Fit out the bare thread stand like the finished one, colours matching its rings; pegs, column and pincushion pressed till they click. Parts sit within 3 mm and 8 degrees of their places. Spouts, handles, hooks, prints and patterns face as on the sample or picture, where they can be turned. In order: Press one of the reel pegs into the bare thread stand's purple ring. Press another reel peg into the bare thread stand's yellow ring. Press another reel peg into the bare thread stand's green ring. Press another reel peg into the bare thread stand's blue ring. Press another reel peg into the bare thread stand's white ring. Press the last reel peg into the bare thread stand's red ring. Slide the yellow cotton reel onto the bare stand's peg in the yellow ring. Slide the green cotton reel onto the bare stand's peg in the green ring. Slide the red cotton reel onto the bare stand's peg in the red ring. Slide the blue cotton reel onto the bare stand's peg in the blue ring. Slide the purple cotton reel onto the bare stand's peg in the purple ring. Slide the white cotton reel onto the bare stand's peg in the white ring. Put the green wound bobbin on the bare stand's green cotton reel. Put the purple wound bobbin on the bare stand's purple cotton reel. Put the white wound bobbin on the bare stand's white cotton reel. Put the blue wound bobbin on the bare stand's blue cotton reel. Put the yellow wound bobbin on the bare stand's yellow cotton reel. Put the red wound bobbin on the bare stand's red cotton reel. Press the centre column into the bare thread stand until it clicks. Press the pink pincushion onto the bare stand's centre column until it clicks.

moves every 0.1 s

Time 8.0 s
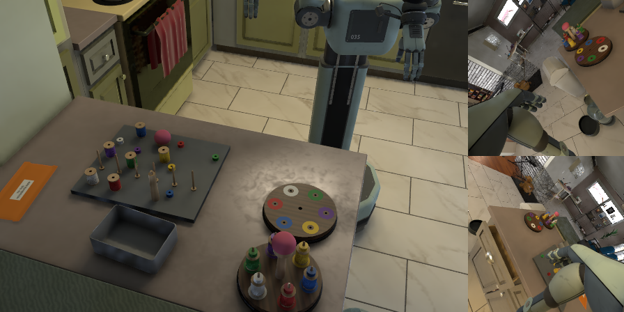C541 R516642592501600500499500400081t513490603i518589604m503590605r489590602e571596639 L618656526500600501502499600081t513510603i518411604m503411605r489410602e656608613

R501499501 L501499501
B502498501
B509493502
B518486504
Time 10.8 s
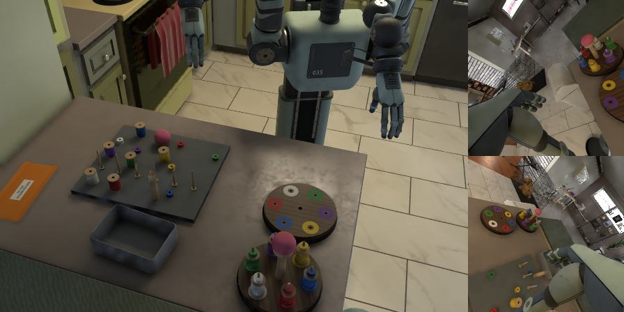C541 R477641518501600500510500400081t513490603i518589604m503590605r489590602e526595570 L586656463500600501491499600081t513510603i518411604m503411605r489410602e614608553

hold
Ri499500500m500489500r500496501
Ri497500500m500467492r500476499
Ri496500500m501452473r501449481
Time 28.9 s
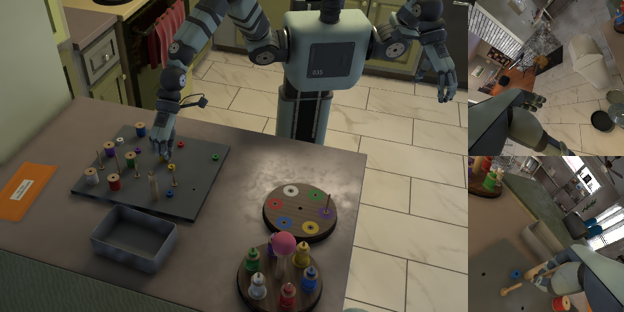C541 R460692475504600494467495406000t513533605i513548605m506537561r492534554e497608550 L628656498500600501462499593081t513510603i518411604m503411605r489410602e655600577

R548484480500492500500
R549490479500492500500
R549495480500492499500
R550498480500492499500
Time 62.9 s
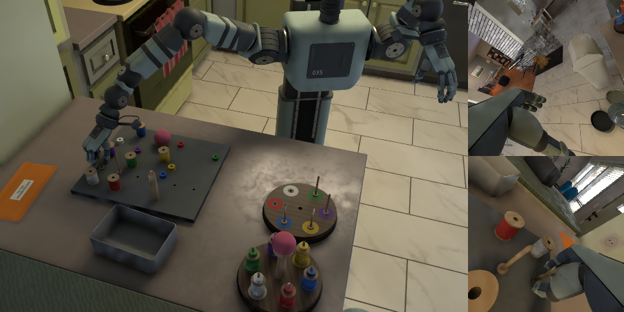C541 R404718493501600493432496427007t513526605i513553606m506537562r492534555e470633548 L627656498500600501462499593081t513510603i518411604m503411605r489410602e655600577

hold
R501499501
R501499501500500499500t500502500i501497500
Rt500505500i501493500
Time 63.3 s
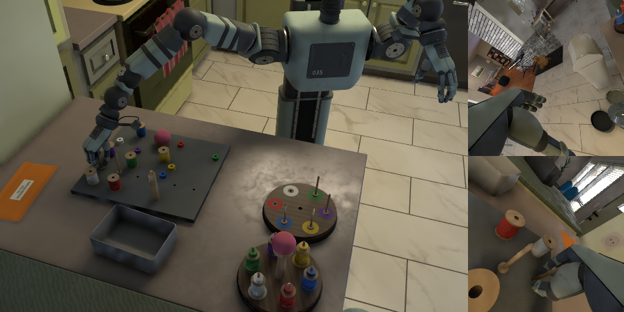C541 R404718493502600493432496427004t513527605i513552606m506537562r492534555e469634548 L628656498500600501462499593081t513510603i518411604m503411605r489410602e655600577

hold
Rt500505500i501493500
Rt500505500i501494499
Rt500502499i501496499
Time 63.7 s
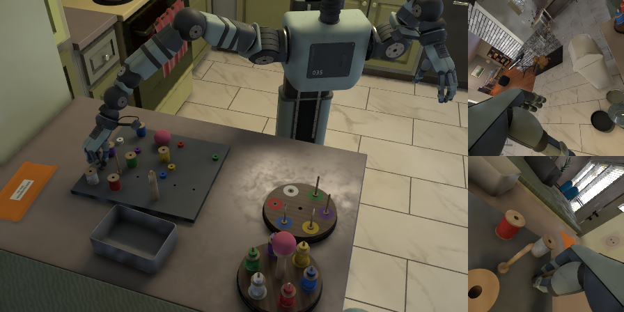C541 R404718493502600493432496427000t513531605i514546606m506537562r492534555e469634548 L628656498500600501462499593081t513510603i518411604m503411605r489410602e655600577

R501498501t500502499m500500499r500500499
R501492501i500497499
R502483501m500500498r500500498
R504470500499499500500
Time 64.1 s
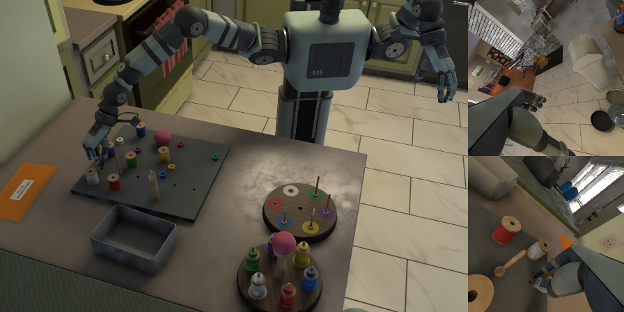C541 R404713493502600493432496427000t513531605i514546606m506537561r492534554e470632549 L627656498500600501462499593081t513510603i518411604m503411605r489410602e655600577

R509460500500497500500
R520456498500495500500
R531457496500493500500
R541464494500492500500
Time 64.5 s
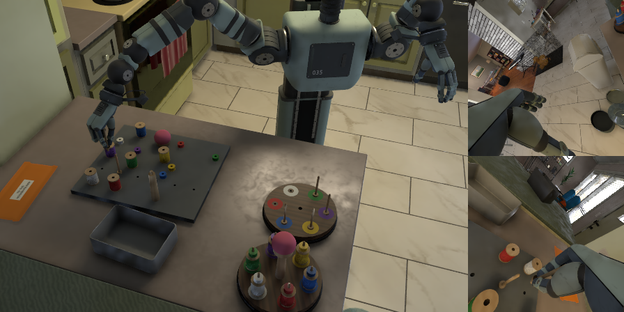C541 R414695491503600492439496421000t513531605i514546606m506537560r492534553e478620552 L628656498500600501462499593081t513510603i518411604m503411605r489410602e655600577

R546472493500492500500
R550479491500492500500
R552484491500491500500e536481494
R553488491500490500500e537485492
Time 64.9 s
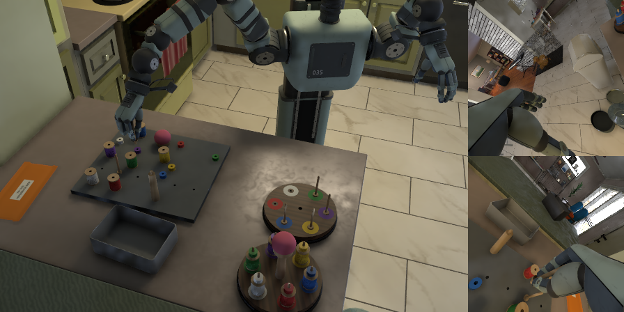C541 R437686487503600493450495413000t513531605i514546606m506537560r492534553e493609552 L627656498500600501462499593081t513510603i518411604m503411605r489410602e655600577

R554491491500490500500
R555494491500490500500
R554496491500489500500
R553498491500489499500
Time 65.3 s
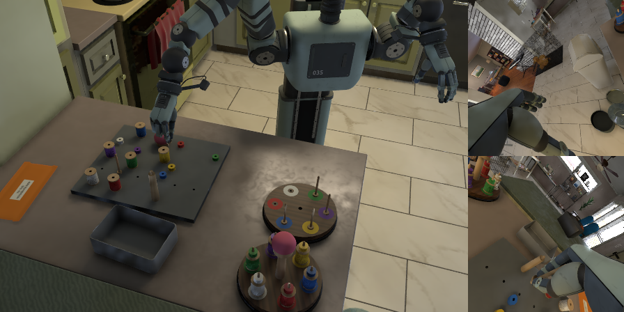C541 R458685484503600493463495407000t513531605i514546606m506537560r492534553e508604552 L628656498500600501462499593081t513510603i518411604m503411605r489410602e655600577

R554500491500489499500
R554501491500490500500
R554502491500490500500
R554504491500489500500
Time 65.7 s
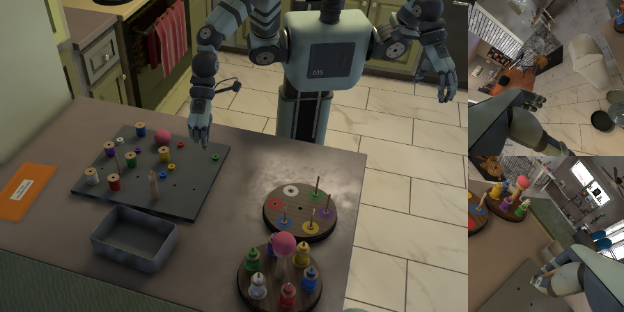C541 R485686479504600495480496402000t513531605i514546606m506537560r492534553e520601552 L628656498500600501462499593081t513510603i518411604m503411605r489410602e655600577

R553506491500489500500
R554508491500490499500
R553510491500490499500
R552512491500490500500
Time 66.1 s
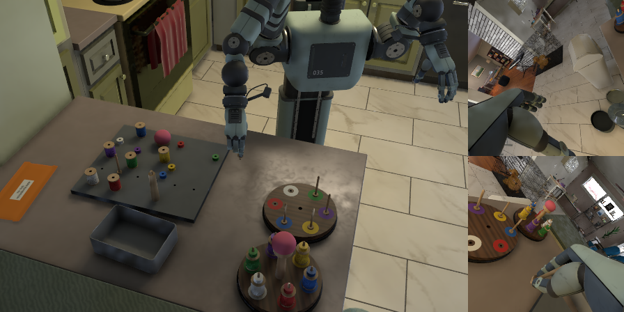C541 R508690475505600496496496400000t513531605i514546606m506537560r492534553e531602551 L628656498500600501462499593081t513510603i518411604m503411605r489410602e655600577

R551513491500491500500
R549515491499492500500
R547517492499492500500
R541518494500493499500e512509490
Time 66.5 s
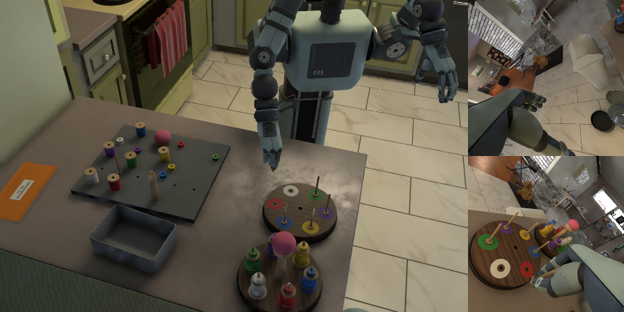C541 R530697471505600496509496400000t513531605i514546606m506537560r492534553e541606547 L628656498500600501462499593081t513510603i518411604m503411605r489410602e655600577

R534519495500495499500e501506490
R524519496500497500500e495505489
R516519497500497500500
R509518499
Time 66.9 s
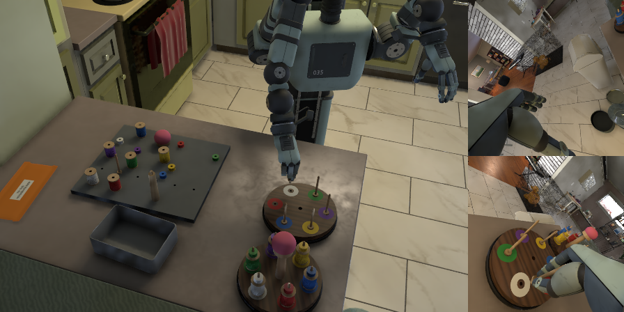C541 R540706469506600497514496401000t513531605i514546606m506537560r492534553e541609543 L628656498500600501462499593081t513510603i518411604m503411605r489410602e655600577

R504516500499498500500
R501509501
R500502501500500500500
hold
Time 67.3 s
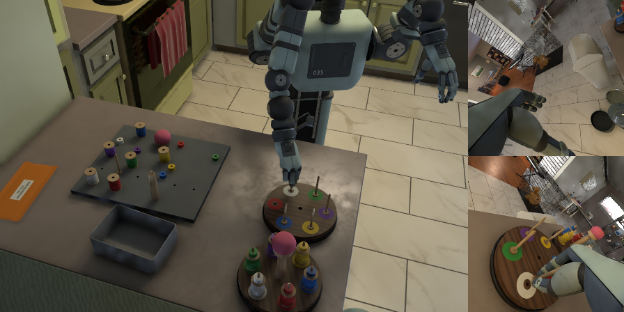C541 R541710469506600496515496401000t513531605i514546606m506537560r492534553e541611540 L628656498500600501462499593081t513510603i518411604m503411605r489410602e655600577

hold
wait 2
R499500501
R498500501
hold
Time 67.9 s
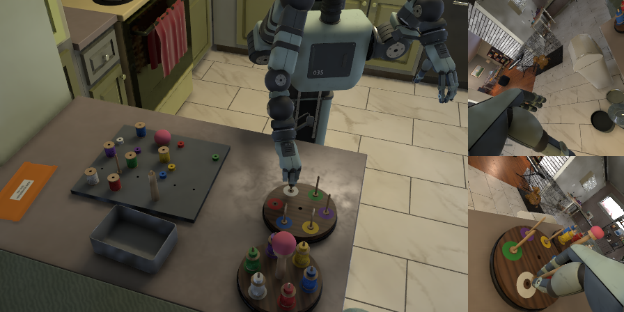C541 R541710469506600497515496401000t513531605i514546606m506537560r492534553e541611540 L628656498500600501462499593081t513510603i518411604m503411605r489410602e655600577

hold
hold
R500503501500500499500
R500506501500500498500
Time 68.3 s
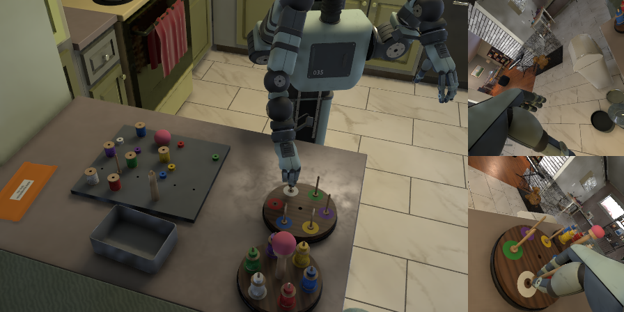C541 R540710469506600497515496401000t513531605i514546606m506537560r492534553e541611539 L628656498500600501462499593081t513510603i518411604m503411605r489410602e655600577

R500507501
R499507501
R499507502
R499506501
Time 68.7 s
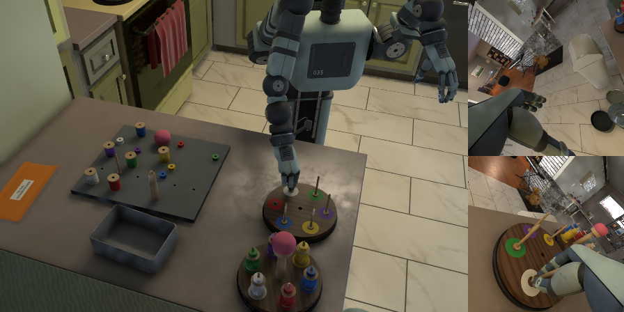C541 R540713469508600496515495401000t513531605i514546606m506537560r492534553e540613537 L628656498500600501462499593081t513510603i518411604m503411605r489410602e655600577

hold
R499503501
hold
hold
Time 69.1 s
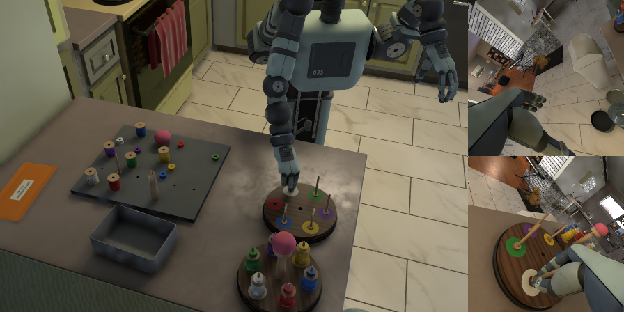C541 R540714469508600496515495401000t513531605i514545606m506537560r492534553e540613536 L628656498500600501462499593081t513510603i518411604m503411605r489410602e655600577

R499506501
R499508501
R498509502
R498512502
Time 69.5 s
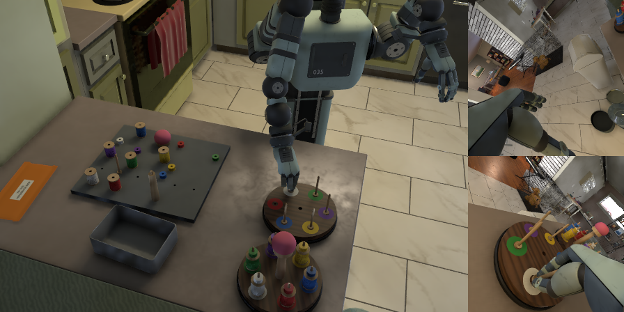C541 R540715469508600496515494401000t513531605i514545606m506537560r492534553e540614536 L628656499500600500462499593081t513510603i518411604m503411605r489410602e655600577

R498515502
R498516502
hold
R497514502
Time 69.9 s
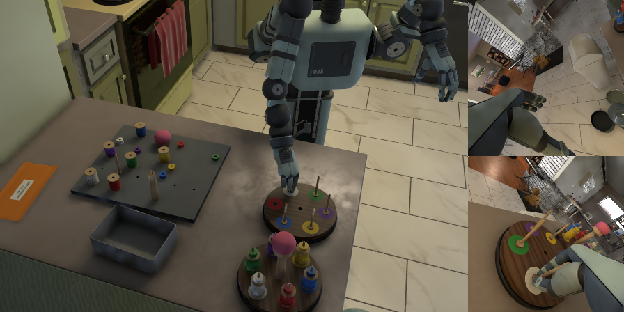C541 R540716469508600495515494401000t513532604i514546606m506537560r492534553e539615534 L628656499499600500462499593081t513510603i518411604m503411605r489410602e655600577

hold
hold
R498505501
R499497500
R499491500t500501500i500499500
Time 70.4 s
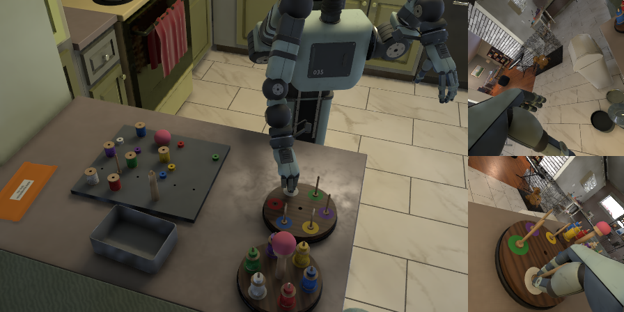C541 R540716469508600497515496401000t513531605i514546606m506537560r492534553e540614535 L628656498500600501462499593081t513510603i518411604m503411605r489410602e655600577

R499486501t500501499
R499478502t500502499i500501500
R499470502t500501499i500502500
R495463502t500499500i500502500
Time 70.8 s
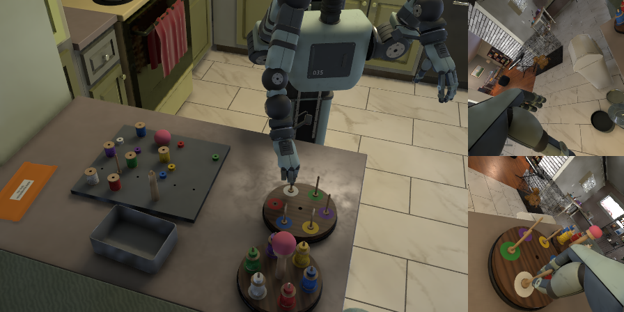C541 R540707469508600496515495401000t513530604i514546606m506537560r492534553e539609541 L628656498500600500462499593081t513510603i518411604m503411605r489410602e655600577

R487462504t500497500i499505500
R470473507500501500500t500493500i499511498m500500501r500500501
R455488509i499511499
R448496509500501500500t500497500i500507499m500500502r500500502
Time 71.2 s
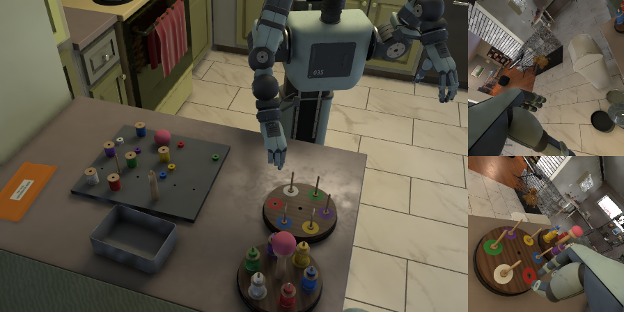C541 R528695471508600496514495401007t513525604i513552605m506537561r492534554e531603548 L628656498500600500462499593081t513510603i518411604m503411605r489410602e655600577

R446498510500502500500i500502500
R447499510500502500500
R449499511500502500500
R449498511500502501500e472504501
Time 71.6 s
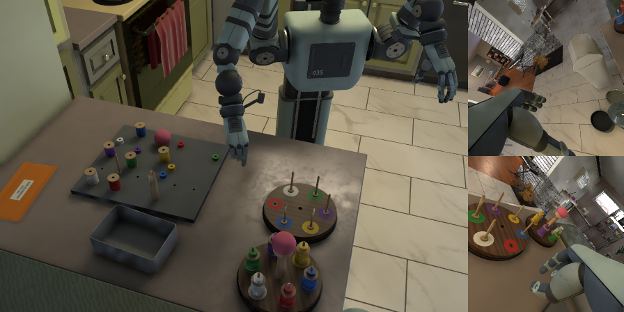C541 R504695475508600496511495401009t513525604i513554605m506537562r492534555e516603549 L628656498500600501462499593081t513510603i518411604m503411605r489410602e655600577

R449498510500502501500e472505500
R449500510500502500500e469507501
R449500510500502500500
R448500510500502501500
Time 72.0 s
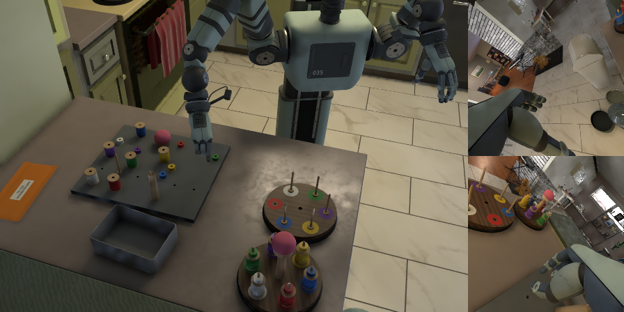C541 R484694478508600496509495401009t513525604i513554605m506537562r492534555e502606550 L628656498500600501462499593081t513510603i518411604m503411605r489410602e655600577

R448500511500502501500
R450500511500502500500
R450500510500502500500
R450501510500502501500
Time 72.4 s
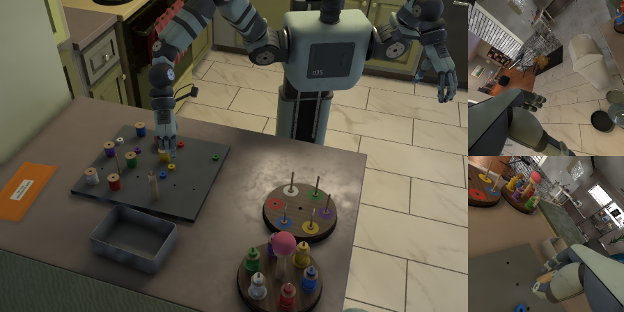C541 R458695482507600495506495400008t513525604i513554605m506537562r492534555e488611553 L628656498500600501462499593081t513510603i518411604m503411605r489410602e655600577

R450502510500502501500
R451502510500502500500
R453502510500502500500
R457502509
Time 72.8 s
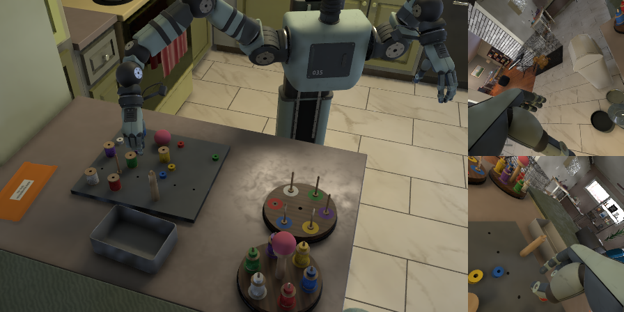C541 R435696486507600495503495400008t513525604i513554605m506537562r492534555e475621556 L627656498500600501462499593081t513510603i518411604m503411605r489410602e655600577

R462502508500501501500
R470502507
R478503505
R486503503
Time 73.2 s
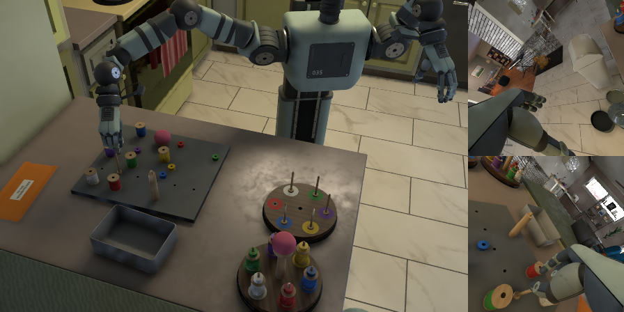C541 R420698489507600495502495400008t513525604i513554605m506537562r492534555e465631558 L627656498500600501462499593081t513510603i518411604m503411605r489410602e655600577

R491503503500501500500
hold
hold
hold
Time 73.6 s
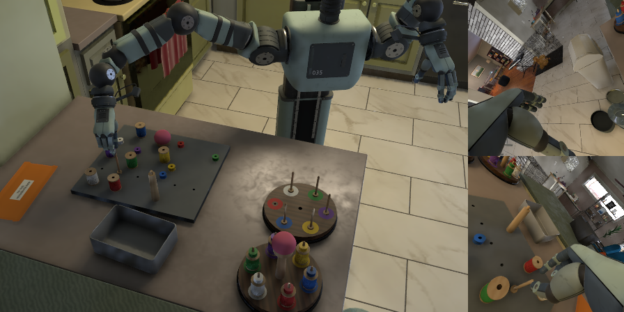C541 R418699489507600495501495400008t513525604i513554605m506537562r492534555e464634558 L627656498500600501462499593081t513510603i518411604m503411605r489410602e655600577

R501499501
R501501501
R501510501499500501500
R501520501
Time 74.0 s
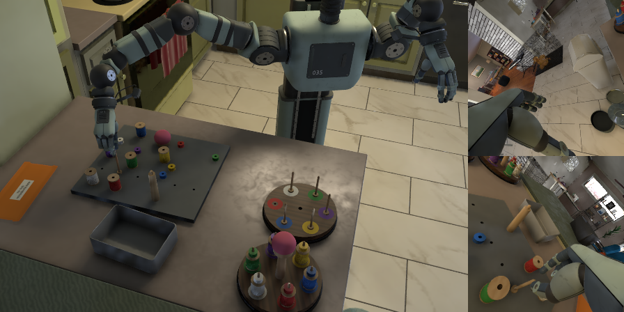C541 R418701489506600495501494400008t513525604i513554605m506537562r492534555e464635558 L628656498500600501462499593081t513510603i518411604m503411605r489410602e655600577

R501528501
R501530501
R501527501
R501521501t500501500i500498500
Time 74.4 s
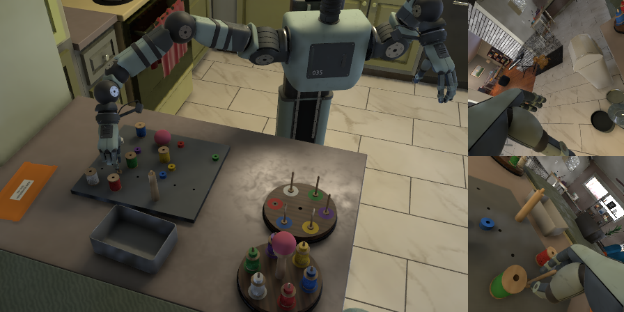C541 R418714489506600494501494400008t513525604i513554605m506537562r492534555e462640556 L627656498500600501462499593081t513510603i518411604m503411605r489410602e655600577

R501513502t500502500
R502505501m500500499r500500499
Rt499500500m499500500r500500501
R501500502t499500500
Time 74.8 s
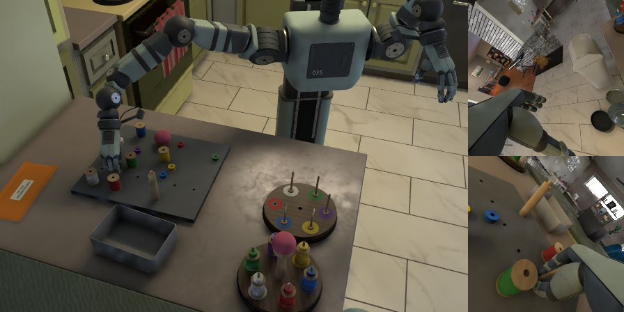C541 R418718489506600494501494400006t513526604i513552605m506537561r492534555e461642555 L628656498500600501462499593081t513510603i518411604m503411605r489410602e655600577

Rt500501500i500498500r500500501
Rt500504500i500495500m500500501
R501498501t500505500i500495500
Ri501494500
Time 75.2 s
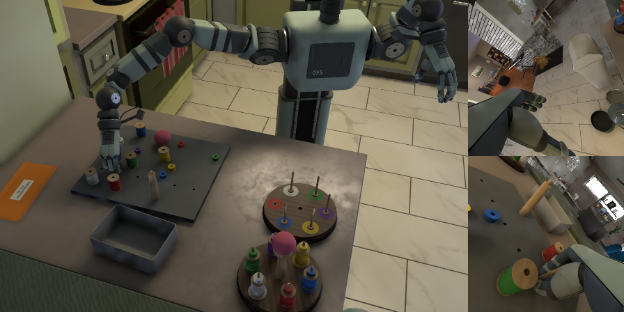C541 R418718489506600494501494400002t513529604i513549606m505537562r492534556e461642555 L627656498500600501462499593081t513510603i518411604m503411605r489410602e655600577

Rt500504500i501494500
Rt500504500i501494499
Rt500502500i500497499r500500499
Rt500502499m500500499
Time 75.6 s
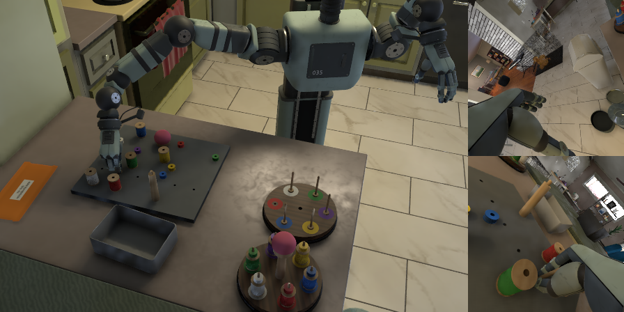C541 R418718489506600494501494400000t513530605i514545606m505537563r492534556e461642555 L628656498500600501462499593081t513510603i518411604m503411605r489410602e655600577

R501498501m500500498r500500498
R501492501
R502484501
R505472501
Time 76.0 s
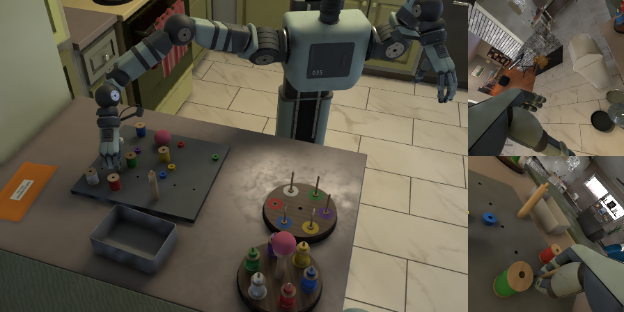C541 R418715489506600494501494400000t512530604i514546606m505537561r492534554e462641556 L627656498500600501462499593081t513510603i518411604m503411605r489410602e655600577

R510462499500499500500
R523460495
R535464491
R544473488
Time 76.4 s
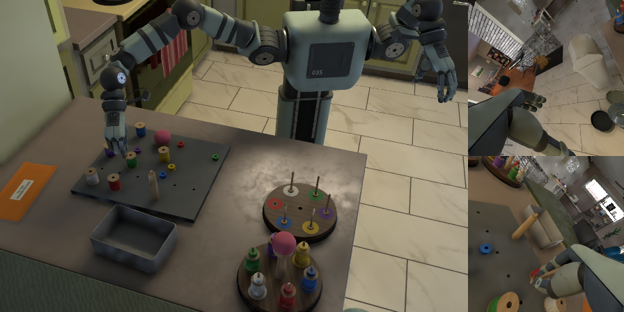C541 R427699486506600495502494400000t512530604i514546606m505537561r492534554e470627555 L627656498500600501462499593081t513510603i518411604m503411605r489410602e655600577

R549483486500499500500
R551490485
R551494486
R552497486500499500500
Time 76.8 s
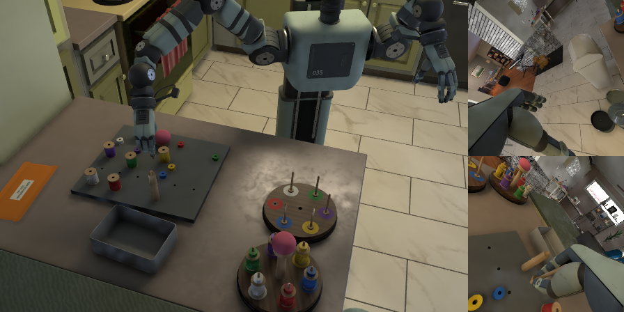C541 R449694480506600495503495400000t512530604i514546606m505537561r492534554e485615551 L628656498500600501462499593081t513510603i518411604m503411605r489410602e655600577

R551499486
R551501485
R551503485500499500500
R552504486
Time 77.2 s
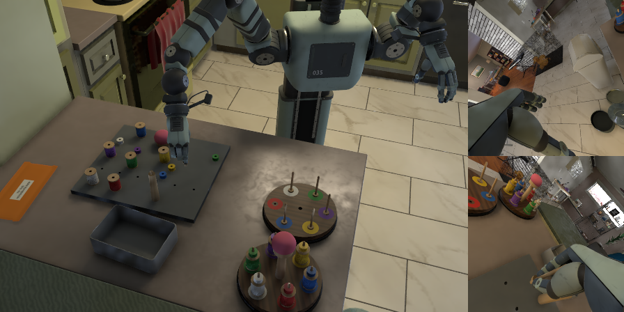C541 R472695473505600495504495400000t512530604i514546606m505537561r492534554e498609547 L628656498500600501462499593081t513510603i518411604m503411605r489410602e655600577

R552505486500499499500
R552506486
R551508486500499500500
R551509486
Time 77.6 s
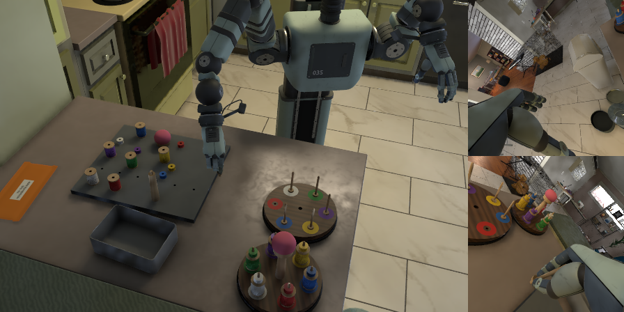C541 R495698466506600496505496400000t512530604i514546606m505537561r492534554e512608542 L628656498500600501462499593081t513510603i518411604m503411605r489410602e655600577

R551510486500499500500
R548511486
R545511487
R539510489499499500500
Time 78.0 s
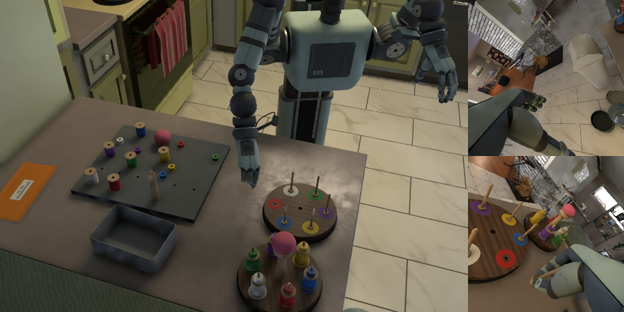C541 R516703460505600496506496400000t512530604i514546606m505537561r492534554e525611537 L628656498500600501462499593081t513510603i518411604m503411605r489410602e655600577

R532509492
R524509494
R517508496500500499500
R509508498
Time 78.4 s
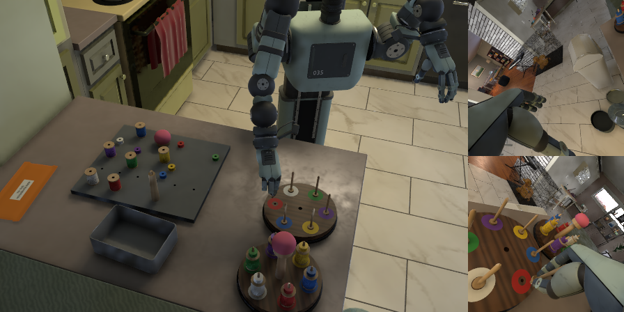C541 R527707457506600496507496400000t512530604i514546606m505537561r492534554e531614534 L628656498500600501462499593081t513510603i518411604m503411605r489410602e655600577

R504507500
R500505501
hold
hold
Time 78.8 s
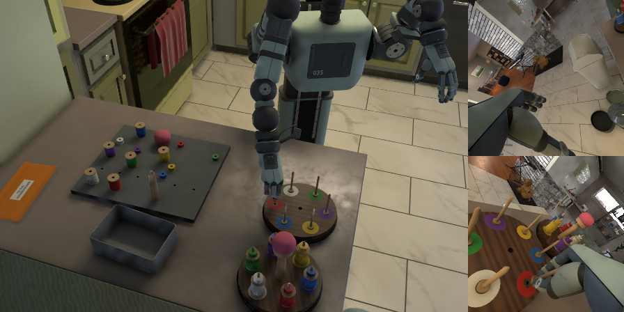C541 R528710456506600496507496400000t512530604i514546606m505537561r492534554e532615533 L628656498500600501462499593081t513510603i518411604m503411605r489410602e655600577

hold
R501502501499500501500
R501505501498500501500
R500507501498500501500
R500506501
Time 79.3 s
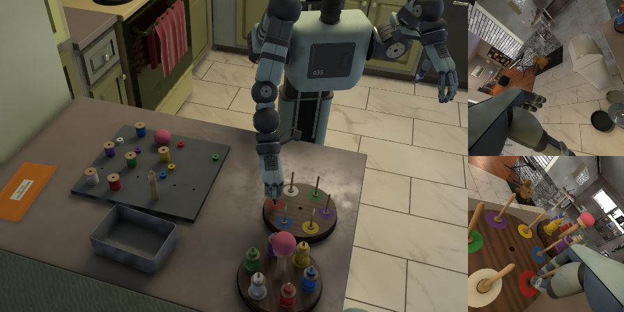C541 R529712456505600494507494400000t512530604i514546606m505537561r492534554e532616532 L628656498500600501462499593081t513510603i518411604m503411605r489410602e655600577

R500506501
R499506501
R499504501
hold
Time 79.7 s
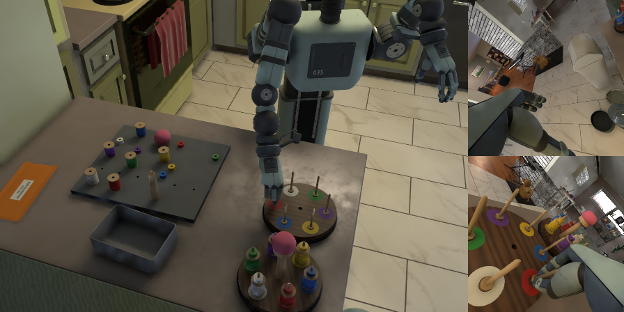C541 R529714456505600494507493400000t513531604i514546606m505537561r492534554e532617531 L628656499500600500462499593081t513510603i518411604m503411605r489410602e655600577

hold
R499505501
R499508501
R499509501
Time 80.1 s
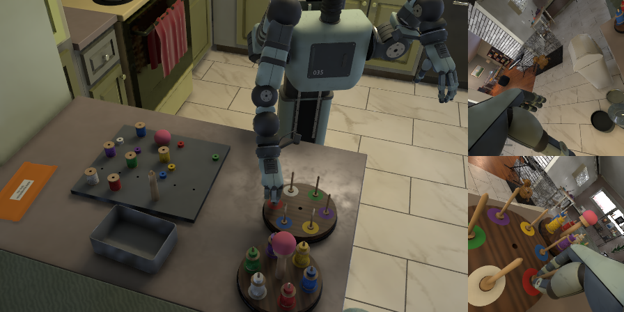C541 R529714456505600494507493400000t513530604i514545606m505537561r492534554e532617530 L628656498500600501462499593081t513510603i518411604m503411605r489410602e655600577

R498512502
R498514502
R498516502
hold
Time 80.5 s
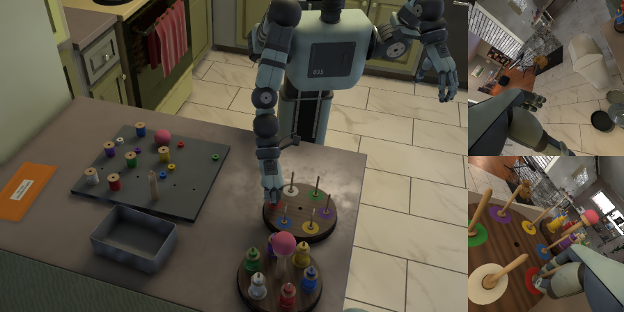C541 R529716457505600493507492401000t513531604i514546606m505537561r492534554e532618529 L628656499500600500462499593081t513510603i518411604m503411605r489410602e655600577

hold
hold
R498504501
R499496500m500500499
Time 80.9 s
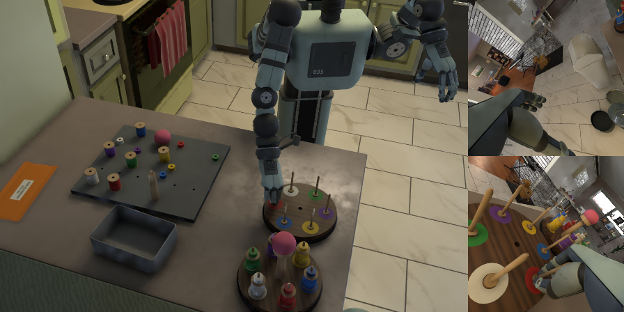C541 R529716457505600493507493400000t513532604i513547606m505537561r492534554e532618529 L628656499500600501462499593081t513510603i518411604m503411605r489410602e655600577

R499491500i500499500m500500499
R499486501t500501499i500501500m500500501
R500481502t500501499i500502500m500500501
R501477502i500502500
